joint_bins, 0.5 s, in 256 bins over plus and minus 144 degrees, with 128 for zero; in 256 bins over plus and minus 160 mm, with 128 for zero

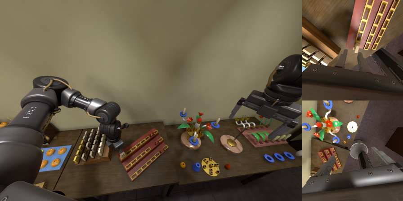R joints 143 37 -128 118 -69 34 -159, 450 -292 466, 0 0 -100, -59 -80 0, 110. L joints 92 40 -117 131 -69 -15 142, 373 266 178, 0 1 -100, -59 -81 0, 31. Torso joints 915. Camera 134 17 773, 76 18 -62, 22 -97 0

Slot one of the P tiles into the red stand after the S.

128 128 128 128 128 128 128 255 129 139 127 118 130 132 122 72 129
